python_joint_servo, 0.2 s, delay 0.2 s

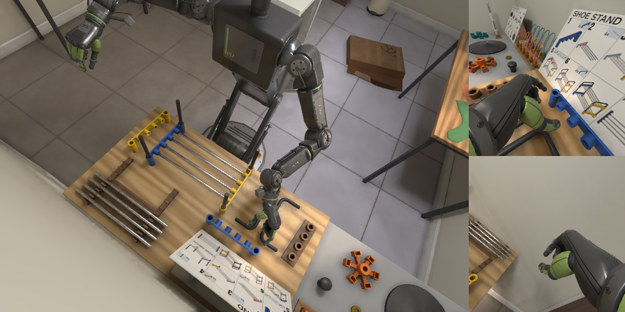R joints 41 80 -19 119 66 -58 26, 498 -360 403, 42 0 -91, 89 18 42, 7, tips 15 31 125, 16 63 125, 6 43 74, -10 40 66, -22 39 59. L joints 11 40 -16 97 -5 -63 116, 556 416 95, 66 -14 -74, -25 -97 -4, 50, tips 15 -3 124, 15 -91 125, 6 -44 74, -10 -40 66, -22 -39 59. Torso joints 453. Base. Camera 793 339 1037, -43 -17 -89, -55 83 11
right.servo_j([0.723, 1.404, -0.327, 2.080, 1.149, -1.020, 0.450])
right.gripper.move(0.007)
right.move_thumb(0.015, 0.031, 0.125)
right.move_index(0.016, 0.063, 0.125)
right.move_middle(0.006, 0.043, 0.074)
right.move_ring(-0.010, 0.040, 0.066)
right.move_little(-0.022, 0.039, 0.059)
left.servo_j([0.188, 0.699, -0.286, 1.693, -0.095, -1.097, 2.033])
left.gripper.move(0.050)
left.move_thumb(0.015, -0.003, 0.124)
left.move_index(0.015, -0.091, 0.125)
left.move_middle(0.006, -0.044, 0.074)
left.move_ring(-0.010, -0.040, 0.066)
left.move_little(-0.022, -0.039, 0.059)
torso.move(0.453)
base.move(0.000, 0.000, 0.000)

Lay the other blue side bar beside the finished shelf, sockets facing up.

right.move_thumb(0.016, 0.031, 0.124)
right.move_little(-0.021, 0.039, 0.059)
left.servo_j([0.206, 0.546, -0.237, 1.561, -0.339, -1.052, 2.257])
left.move_middle(0.006, -0.044, 0.073)
